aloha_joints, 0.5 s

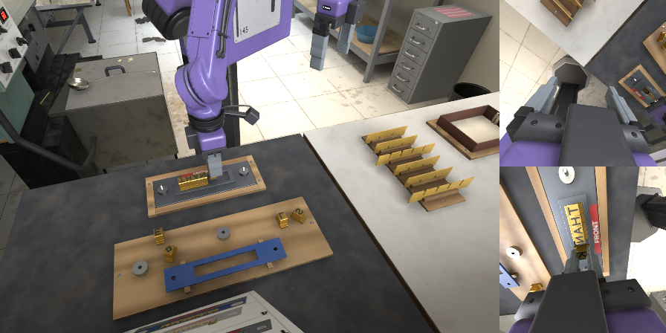R joints 150 -12 -33 134 59 -41 64, 340 -382 52, 0 1 -100, -87 50 0, 18. L joints 130 3 73 85 102 98 -137, 416 -82 230, 0 0 -100, 0 -100 0, 94. Torso joints 692. Base. Camera 720 -665 526, -48 51 -71, 73 68 -1
[2.271, 0.047, 1.272, 1.490, 1.774, 1.713, -2.384, 1.00, 2.614, -0.218, -0.569, 2.330, 1.025, -0.724, 1.120, 0.19, 0.692, 0.000, 0.000, 0.000]

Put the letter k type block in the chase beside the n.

[2.271, 0.048, 1.272, 1.491, 1.774, 1.712, -2.384, 1.00, 2.595, -0.197, -0.565, 2.329, 1.035, -0.692, 1.089, 0.11, 0.692, 0.000, 0.000, 0.000]
